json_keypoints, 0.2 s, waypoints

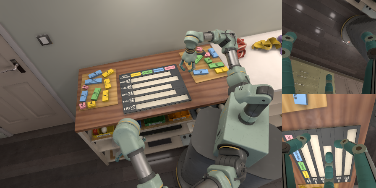R 370 -359 180, 0 1 -100, 2 100 1, 47, tips 0 -53 147, 18 11 147, -18 11 147. L 424 335 289, 0 0 -100, 0 -100 0, 142, tips 0 82 147, 71 -41 147, -71 -41 147. Base. Camera 237 520 1041, 32 -53 -79, -91 -40 -10
{"right": {"points": [369.9, -359.8, 300.3, 369.2, -392.1, 180.1, 370.3, -325.3, 180.6], "thumb": [0.0, -52.5, 146.9], "index": [18.0, 10.5, 146.8], "middle": [-18.0, 10.5, 146.8]}, "left": {"points": [423.8, 335.1, 409.1, 423.6, 253.9, 289.2, 423.7, 416.0, 288.9], "thumb": [0.0, 82.0, 146.6], "index": [71.1, -41.0, 146.5], "middle": [-71.1, -41.0, 146.5]}, "base": [0.0, 0.0, 0.000]}

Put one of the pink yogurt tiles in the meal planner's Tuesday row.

{"right": {"points": [367.8, -430.4, 275.2, 367.1, -464.0, 155.2, 368.4, -397.0, 155.2], "thumb": [0.0, -52.5, 147.0], "index": [18.4, 10.6, 147.0], "middle": [-18.4, 10.6, 147.0]}, "left": {"points": [423.9, 335.2, 408.9, 423.8, 254.0, 289.0, 423.8, 416.1, 288.9]}, "base": [0.0, 0.1, 0.000]}
